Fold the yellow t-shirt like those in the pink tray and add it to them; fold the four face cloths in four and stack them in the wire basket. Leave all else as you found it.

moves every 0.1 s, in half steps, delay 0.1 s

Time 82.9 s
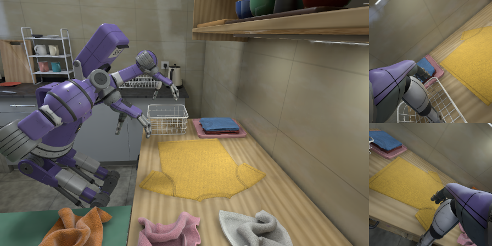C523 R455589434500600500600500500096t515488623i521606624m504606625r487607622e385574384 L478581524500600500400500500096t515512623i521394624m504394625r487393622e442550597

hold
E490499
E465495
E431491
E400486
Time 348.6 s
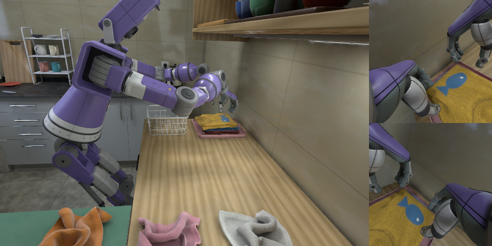C523 R559593531495599514592499540042t515518625i521575626m504575626r488576622e502562450 L553593565499599487401501510043t515482625i521425625m504424626r487424622e459562596

R433456461496502502500 L430454523502502502500t500499500
R431466459 L426464525
R427474457498502500500 L422472526
R429482459 L424480527
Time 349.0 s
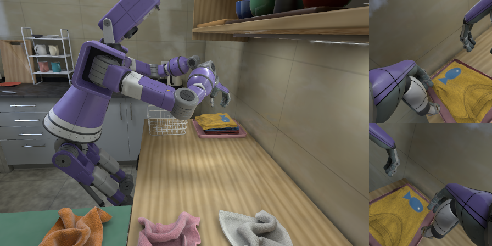C523 R544585522496599512592499538042t515518625i521575626m504575626r488576622e501562438 L537585570499599488401500511042t515481625i521425625m504425625r487424622e448560606

R437486463498500502500 L430486523
R450494470 L447492518
R462498475498500502500 L461496515
R477500486 L477498508
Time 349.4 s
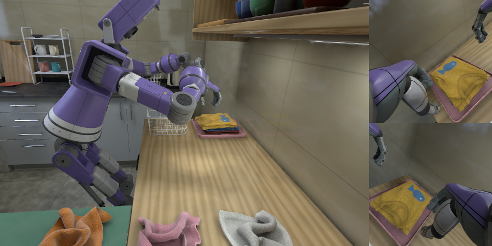C523 R534582516496599512593499538042t515518625i521575626m504575626r488576622e500563432 L526582574499599488401500511042t515481625i521425625m504425625r487424622e439559612

hold
hold
hold
hold
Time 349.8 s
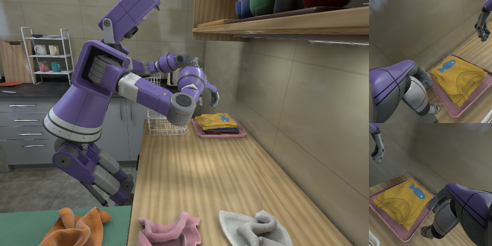C523 R532582515496599511593500538042t515518625i521575626m504575626r488576622e499563431 L524582574498599488401500511042t515481625i521425625m504425625r487424622e436559613

hold
R500500500 B500499498
B499495491
B498489480
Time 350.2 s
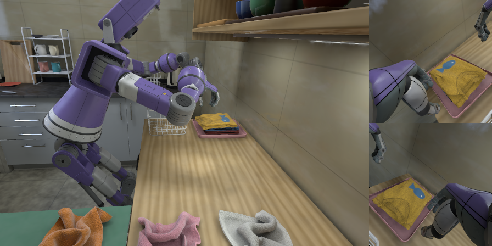C523 R532582514495599511593500537042t515518625i521575626m504575626r488576622e499563430 L524582574498599488401500512042t515481625i521425625m504425625r487424622e436559613

B497483467
L500500496502500500500 B496477456
L500500496 B495472447
B494468440
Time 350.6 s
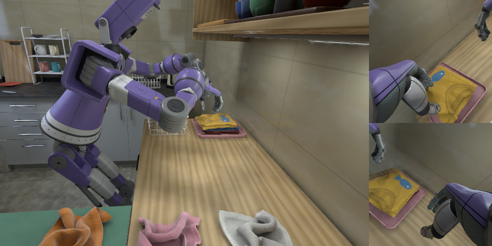C523 R534582488497599511597500525042t515518625i521575626m504575626r488576622e490563408 L534583548497599488403500524042t515481625i521425625m504425625r487424622e452559597

B494466436
B493466434
B493465433
B493467436
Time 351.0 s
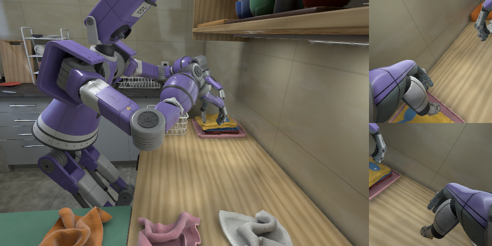C523 R531583452499599512600500508042t515518625i521575626m504575626r488576622e477563385 L541582511495599489409499541042t515481625i521425625m504425625r487424622e467559578

B494470442
B495474449
B496477457
B497483468
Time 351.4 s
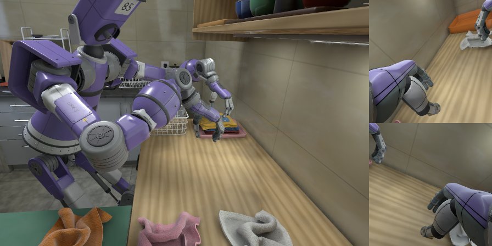C523 R521582415501599512600500490042t515518625i521575626m504575626r488576622e453563356 L542582472493599491417499556042t515481625i521425625m504425625r487424622e482559547

B498489479
B499496491
hold
hold
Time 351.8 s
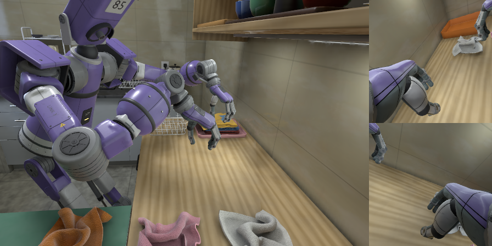C523 R518582408502599512599500486042t515518625i521575626m504575626r488576622e448563351 L541582463493599491420499560042t515481625i521425625m504425625r487424622e484559541

hold
hold
R492504493500504500500 L495504485500504500500
R484510490500510500500 L490510469500510500500
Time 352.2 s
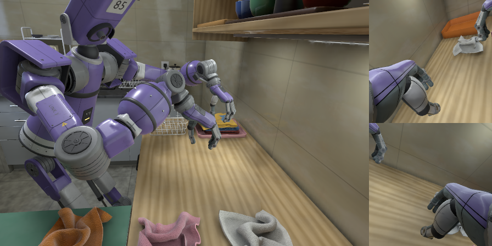C523 R518583408502599512599500485042t515518625i521575626m504575626r488576622e448563351 L541583463492599491420500560042t515481625i521425625m504425625r487424622e485559541

R473518482500518500500 L485516450500518500500
R465522474500522500500 L479520434500522500500
R458528469498526501500 L474524419500526500500
R454530465498532501500 L473528408499532498500
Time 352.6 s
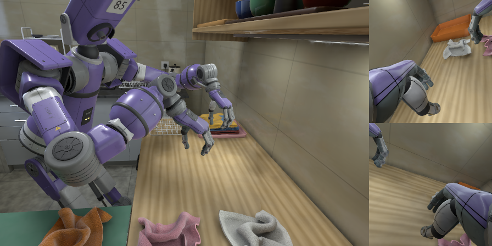C523 R512586404504599512596500473042t515518625i521575626m504575626r488576622e444566349 L537586452491599492428499570042t515481625i521425625m504425625r487424622e487561535

R449534464501534502500 L470532401499534498500
R449534463501534502500 L469530399500534500500
R446534462498534501500 L466530398500534500500
R449532463498532501500 L469530404499532498500
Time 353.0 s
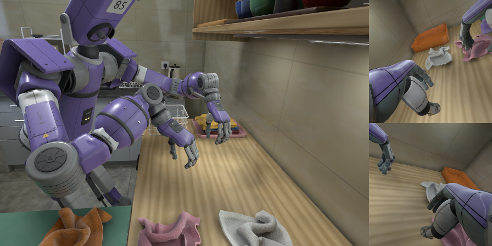C523 R501593396506599511587500450042t515518625i521575626m504575626r488576622e436570345 L531592431490599494448500585042t515481625i521425625m504425625r487424622e492566521

R448534465498534501500e464512484 L467532400499534498500e514508420
R449534463498534501500 L469530399499534498500
R449534463499534503500 L470530401500534500500
R449534463501534502500 L470530401500534500500
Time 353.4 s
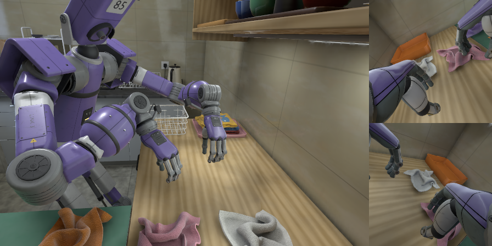C523 R490600388508599508572500430042t515518625i521575626m504575626r488576622e428573342 L524599410490599497471500596042t515481625i521425625m504425625r487424622e495569504

R449534463498534501500 L467530400499534498500
R449532464498534501500e463506489 L468530402499532498500
R456530468499530503500e470492483 L472526414499528498500
R462524472501524502500e478480482 L479522428499524498500
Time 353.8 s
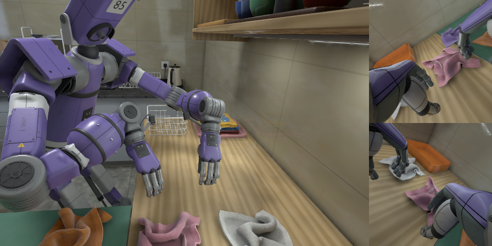C523 R479608380509599505552500415042t515518625i521575626m504575626r488576622e419576340 L517606389489599500495500600042t515481625i521425625m504425625r487424622e495569483

R473518480500518500500e488480484 L485516447499518498500
R480512487498514501500e493484486 L488512461500512500500
R490506494 L492506479500506500500
R496502497
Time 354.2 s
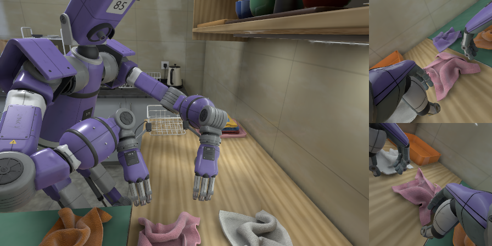C523 R474611376509599504541500409042t515518625i521575626m504575626r488576622e415572337 L514609379490599501508500600042t515481625i521425625m504425625r487424622e492567469

hold
hold
hold
hold
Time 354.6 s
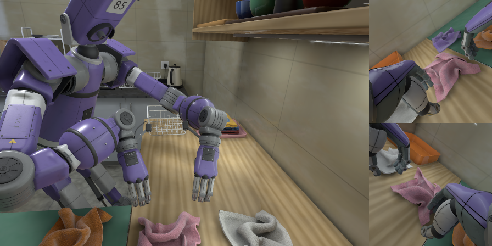C523 R474611376509600504541500409042t515518625i521575626m504575626r488576622e415571337 L514609379490599501508500600042t515481625i521425625m504425625r487424622e491567468

R501500502 L503500501
hold
R503500501
hold
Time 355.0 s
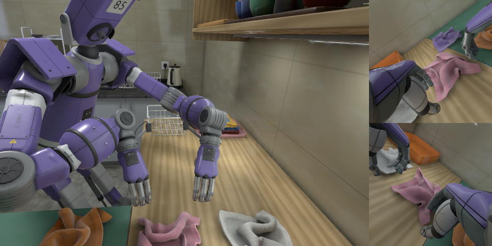C523 R474611376509600504541500409042t515518625i521575626m504575626r488576622e415572337 L514609379490599501508500600042t515481625i521425625m504425625r487424622e491567468

hold
hold
R500508496t500506500i500494500m500494500r500495500 L499508494499500498500t500495500i500504500m500505500r500505500
R504518489496500502500 L498518487498498496500
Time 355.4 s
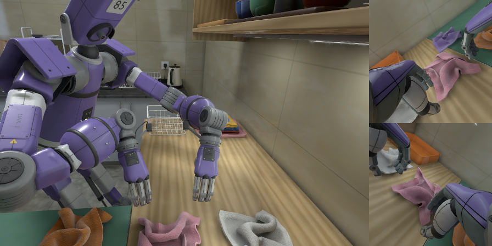C523 R474611376509600504541500409042t515518625i521575626m504575626r488575622e416572337 L514609379490599501508500600041t515481625i521425625m504425625r487425622e491566468

R506528484493500503500t500502500i500499500m500499500r500495500 L497532479496496495500t500495500i500504500m500505500r500505500
R508534485493500503500t500506498i500496499m500498499 L496540478495496494500t500499499i500499500m499500500e492512493
R506540488493500503500t500502500i500498500m500498500 L495546480494496492500t500495499i500502500m500501500e495508498
R503544492493500503500t500501500m500498500 L498548486494494492500t500499500i500501500e497508504
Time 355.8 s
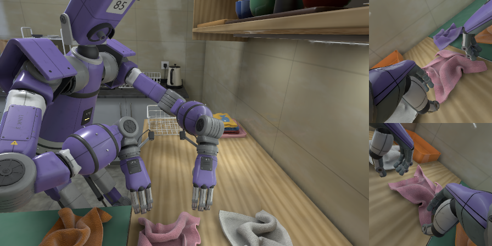C523 R475618373507600500541497409029t515525624i521569625m504570625r488570622e415573337 L514616374494600498505502600032t515476624i521428625m504430625r487430622e489569466

R502544495495500503500 L498550492t500499500i500501500e496508502
R502544499 L499552498497498499500t500495499i500503500m500502500e497508499
R500534500 L499540498t499500500i500499500m499500500e496504497
R500526500 L500530500t500502500i500501500m500499500e496504495
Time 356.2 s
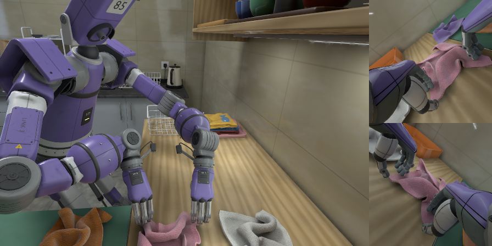C523 R476627372505600496541495409029t515525624i521568626m504569625r488569622e415576339 L513627373497600495503505600026t515472624i521431625m504432625r487431622e489570466

R500514500 L500516500m500499500e496502497
hold
hold
Rt500503500i500496500m500499501r500497500 Lt500499500i500502500m500502500r500503500
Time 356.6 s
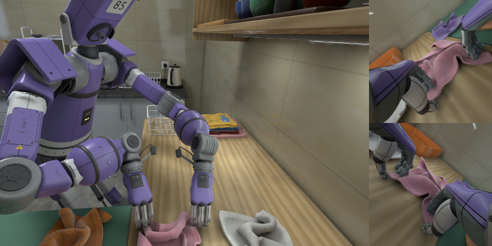C523 R476629372505600496541494409029t515525624i521568626m504569624r488569622e414577339 L513629373497600495503506600029t515475624i521431625m504431625r487431622e488570465

Rt500505500i500494500m500497501r500495500 Lt500497500i500504500m500504500r500505500
Ri500494500r500495500 Lr500505500
Rt500505500i500494500m500496501r500495500 Lt500497500i500504500m500504500r500505500
Rt500504500i500494500m500502501r500495500 Lt500497500i500504500m500504500r500505500
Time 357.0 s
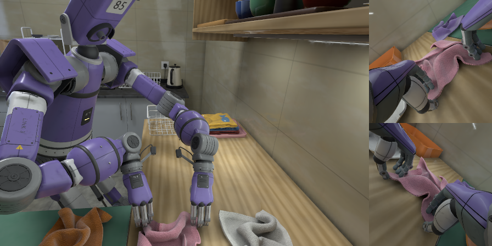C523 R476629372505600496541494409020t515529624i521563626m504567625r488564622e414577339 L513629372497600494503506600023t515472624i521434625m504435625r487436622e488571465

Rt500505500i500493500r500495500 Li500504500m500504500r500505500
Rt500505500i500493500r500495500 Lt500497500i500505500m500504500r500505500
Rt500505500i500492499m500502501r500495500 Lt500497500i500505500m500504500r500505500
Rt500505500i500491499r500495500 Lt500497500i500505500m500504500r500506500
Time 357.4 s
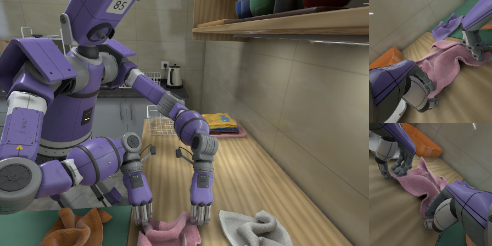C523 R476629372505600496541494409011t515535625i521556627m504567624r488558622e414577339 L513629372497600494503506600016t515469624i521438625m504440625r487442622e488571465

Rt500505500i500492498r500495500 Lt500497501i500505500m500504501r500506500
Rt500505500r500495500 Lt500496501i500506500m500504501r500506500
Rt500505500i500496499r500495500 Lt500495500i500507499m500505500r500506500
R498506501t500507500r500495500 Lt500492499i500508499m500506499
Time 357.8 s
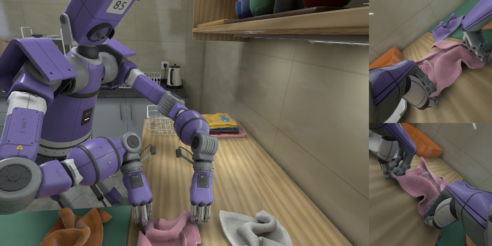C523 R476629372505600496541494409003t515540625i521549625m504567624r488551622e414577339 L513629372497600494503506600010t515468626i521442627m504445626r487450622e488570465

Lt500495499i500504499m500506500
Rt501506498m500500501r500503500 Lm500506500
Rt502513495i499492497m500496500r500502500 Lm500504499
Rt502520492i498488495m500494499 Lt500487497i500509498
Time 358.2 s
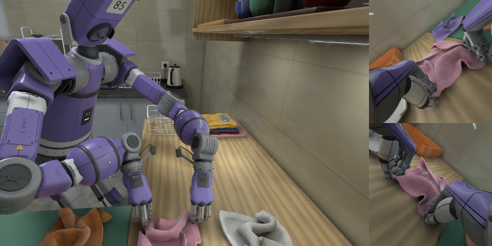C523 R476629372505600496541494409002t514542626i522550626m504567624r488550622e414577339 L513629372497600494503506600008t515469626i521443627m504449626r487453622e488570465

Rt503521492i498487494m500494499 Lt501480494i499512496m501503497
Lt502476492i499515495m501505497
R499506498i497488495 L500506500500500500500t503477492i499516494
R502504495500500500500 L501506497
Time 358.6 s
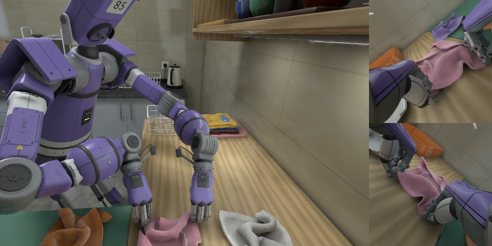C523 R476629372505600496541494409000t512549623i523546624m504563624r488550622e414577339 L513629372497600494503506600000t514462624i521446626m504450625r487453622e488570465

R503504492497500499500 L500506496498500501500i499512495e501494497
Rt505514495 L500506496e504490498
R502504495497500499500 L500506496497500499500e502494499
R504504494497500499500 L500506496497500499500e500498500
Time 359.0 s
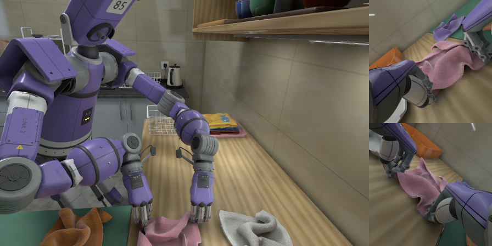C523 R476629371506600495541493409000t510549623i521546624m504563624r488550622e414577339 L513629371497600493503507600000t514462624i522447626m504450625r487453622e489569465

R503504492497500499500m501497500 L500506496496500500500e501500502
R502504495495500498500 L500506496494500501500e502502504
R502504495494500496500t506515494r500499500 L500506496492500502500
R502504495494500496500 L500506496494500501500
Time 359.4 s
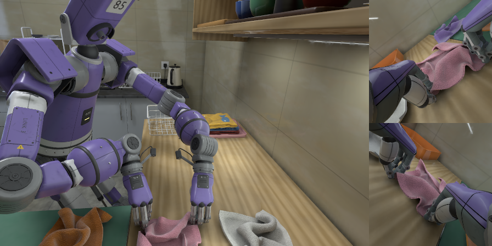C523 R476629370507599491541489409000t510549623i521546624m504563624r488550622e414577339 L513629370497599489503511599000t514462624i522446626m504450625r487453622e489569465

Rm500497499 L499506498496500500500
hold
hold
hold
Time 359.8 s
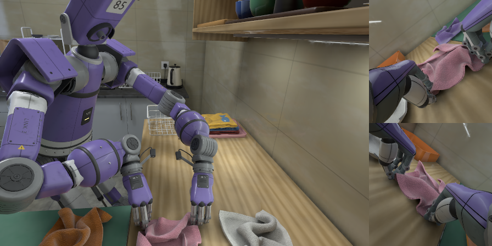C523 R477629369509599489541486410000t510549623i521546624m504563624r488549622e415577340 L513629370497599486503514599000t514462624i522446626m504450625r487453622e489570466

hold
hold
hold
R502496499 L500498500
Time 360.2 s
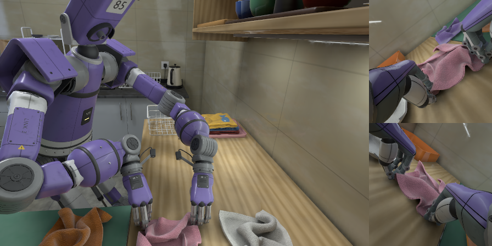C523 R477629369509599489541486410000t510549623i521546624m504563624r488549622e415577340 L513629370497599486503514599000t514462624i522446626m504450625r487453622e489570467

R503490501 L500490500
R503484501500500500500 L501486502
R501482502 L501482502
R501482502 L501482502
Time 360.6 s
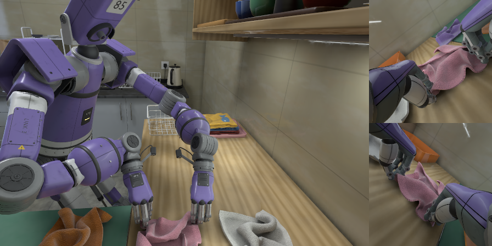C523 R477627370509599489541486410000t510550623i521546624m504563624r488549622e415577340 L514627370497599486503514599000t514462624i522446626m504450625r487453622e490569467

R503482501e510492497 L501482502
R504482503e510492497 L501482502
R501482502e506494499 L503482501
R501490502e504496500
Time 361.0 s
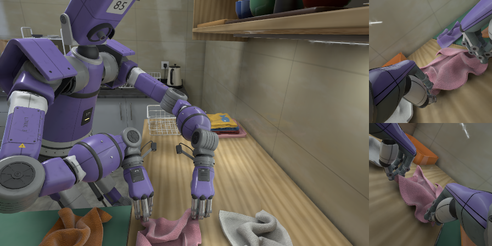C523 R477623370509599489541486410000t510550623i521546624m504563624r488549622e416576339 L514623370497599486503514599000t514462624i522446626m504450625r487453622e491567469

L498498501
hold
hold
R500492496500498500500 L504492503499496503500
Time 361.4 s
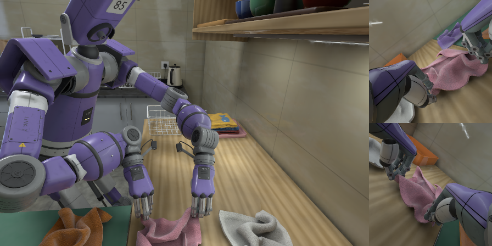C523 R477622370509599489541486410000t510550623i521546624m504563624r488549622e417575339 L514622370497599486503514599000t514462624i522446626m504450625r487453622e492567469

R500484491501494497500 L505482506499492503500
R502474486502492495500 L508472512499488503500
R503468483502490495500 L509464514499486503500
R504458480502486495500 L513454518500480504500
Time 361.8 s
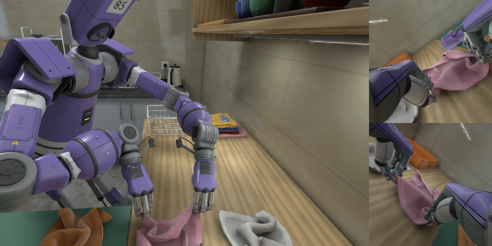C523 R478618368511599490544486411000t510550623i521546624m504563624r488549622e415572337 L515618372496599485496515599000t514462624i522446626m504450625r487453622e493565472

R506452480504482494500 L512448521500478504500e522466536
R508448480505482493500 L514444524498476505500
R511444481505480493500 L514442529498474505500
R511444486503480492500 L512444530498474505500
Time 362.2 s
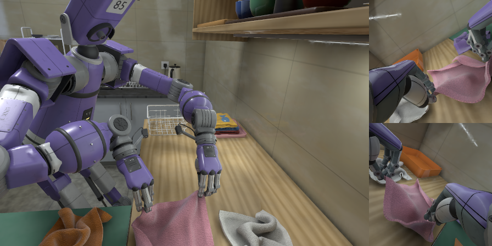C523 R480606364518598495556486418000t510550623i521546624m504562624r488549622e406562330 L518605378496599483476515596000t514462624i522446626m504450625r487453622e499558481

R514442491503478492500 L513440531497474504500
R515444495502476490500 L509444533494474501500
R517444498500476491500t506511495i499494497r500502500 L509446533493474499500
R518444500499476489500 L508446536493476499500
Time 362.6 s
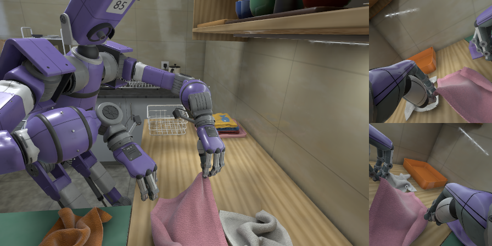C523 R483595362524597499567483428000t510550623i521546624m504562624r488549622e401555328 L520594384498598480460518590000t514462624i522446626m504450625r487453622e501554488

R520446499499476489500 L509446538493476499500e505480542
R524444499499474489500t506508497i500496498m500499500 L508446540492476497500e504480545
R525446501500474491500t505499500i501501500m500502501 L507448541492476497500
R523450502500476491500t505498500i501502501 L506454539493476499500
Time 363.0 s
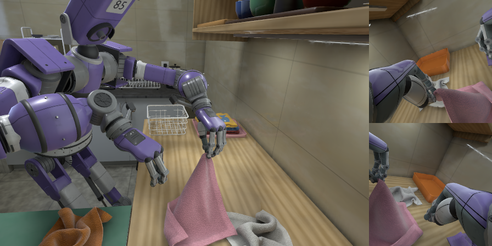C523 R488583363530595504578477441000t510549623i521546624m504561624r488551622e396548326 L522582392504596474445524580000t513461624i522446626m504449625r487453622e502550498

R525450501500478491500t504499500i501502501 L506454539493478499500
R522460500498482492500 L506462535496482500500
R521466501499484494500 L504466531496484500500
R516474501500488496500 L502476523497486499500
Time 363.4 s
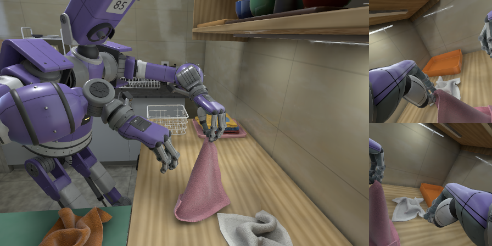C523 R493574363535593508584472454000t510547622i522547625m504563625r488551622e394545326 L524573400509595470434528570000t513461624i522446626m504449625r487453622e502548505

R512480501500492496500 L502482517497490499500
R507490501 L500490509
R503496501i501502501
hold
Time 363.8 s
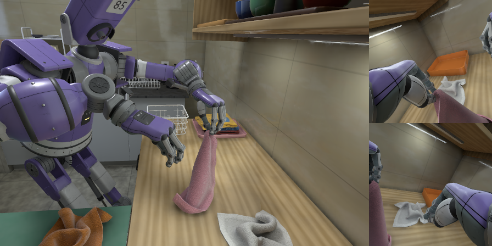C523 R495570364537593510586470458000t510547622i522547625m504563625r488551622e394544326 L524570403511594469430530565000t513461624i522446626m504449625r487453622e501547508

hold
R500500500500498500500t503499500
hold
R500500500500500500500t502499500
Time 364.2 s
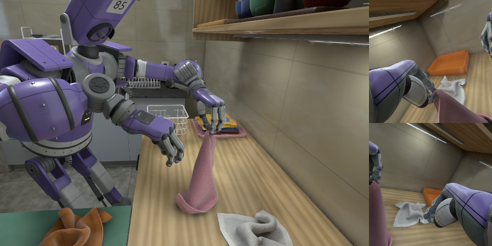C523 R495570364537593510586470459000t511547622i522547625m504563625r488551622e394544326 L524570403511595469430529565000t513461624i522446626m504449625r487453622e501547508

hold
hold
hold
Ri501502501
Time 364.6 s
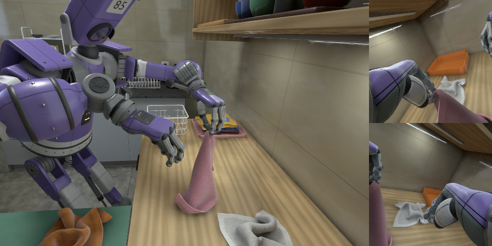C523 R495570364537593510586470458000t511547622i522547625m504563625r488551622e394544326 L524570403511595469430529565000t513461624i522446626m504449625r487453622e501547508

hold
hold
hold
hold
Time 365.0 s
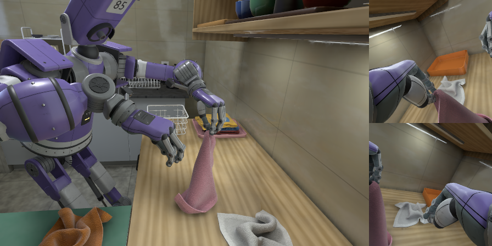C523 R495570364537593510586470458000t511547622i523547625m504563625r488551622e394544326 L524570403511595469430529565000t513461624i522446626m504449625r487453622e501547508

hold
hold
hold
hold
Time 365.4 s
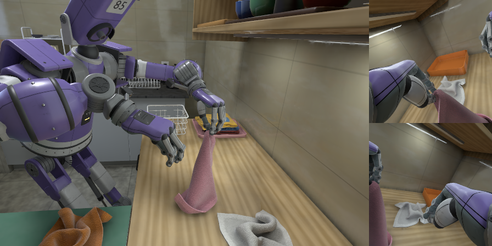C523 R495570364537593510586470458000t511547622i523548625m504563625r488551622e394544326 L524570403511595469430529565000t513461624i522446626m504449625r487453622e501547508

hold
hold
hold
hold
